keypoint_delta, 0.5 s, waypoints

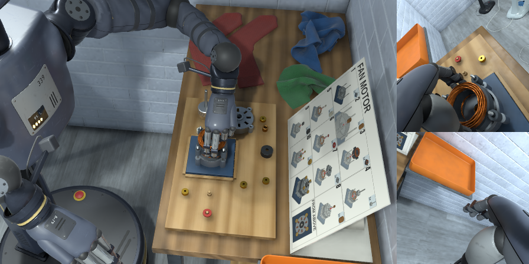R -196 772 354, 0 100 0, 92 0 -38, 96, tips 15 -12 123, 21 106 124, 4 106 125, -13 107 122, -28 104 102. L 37 955 749, -1 100 0, 12 0 99, 72, tips 15 -2 125, 24 -89 126, 6 -89 125, -10 -43 56, -22 -42 51. Camera 1049, 0 78 63, 100 0 0

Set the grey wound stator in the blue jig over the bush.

R500500500499500500499500500 L500516500498499479503499520t500493501i499504501m500504500r500500500l501501501
